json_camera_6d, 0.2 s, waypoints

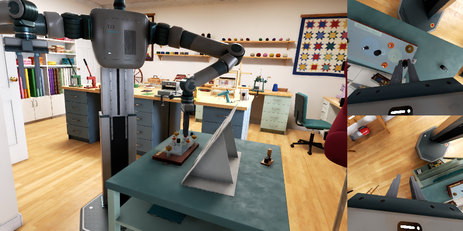R -529 -112 808, -4 97 24, 84 -10 54, 33. L 64 94 1173, -4 97 24, -11 -24 96, 17. Base. Camera 442, 4 -97 -24
{"right": {"position": [-0.529, -0.112, 0.808], "rotation": [-0.548, -0.223, 0.806, 0.835, -0.097, 0.541], "gripper": 0.033}, "left": {"position": [0.064, 0.094, 1.173], "rotation": [-0.993, -0.011, -0.114, -0.108, -0.241, 0.964], "gripper": 0.017}, "base": [0.000, 0.000, 0.000]}

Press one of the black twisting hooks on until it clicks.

{"right": {"position": [-0.529, -0.113, 0.808], "rotation": [-0.535, -0.226, 0.814, 0.843, -0.093, 0.529], "gripper": 0.033}, "left": {"position": [0.065, 0.090, 1.172], "rotation": [-0.993, -0.010, -0.117, -0.111, -0.240, 0.964], "gripper": 0.000}, "base": [0.000, 0.000, -0.001]}
